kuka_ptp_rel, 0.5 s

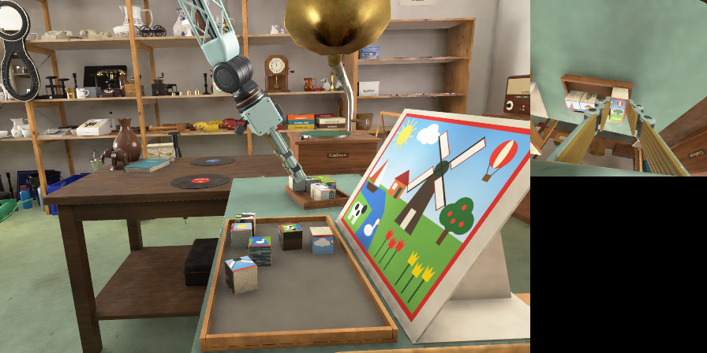R joints -28 49 106 -120 10 -45, 876 388 72, 51 10 -86, -18 98 0, 39. Torso joints 152. Camera 760 -625 307, 2 97 -24, 100 -3 -3

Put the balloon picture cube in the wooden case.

PTP_REL {A1 -0.08, A2 0.61, A3 0.00, A4 -2.83, A5 0.34, A6 2.96}
GRIP(1.0)
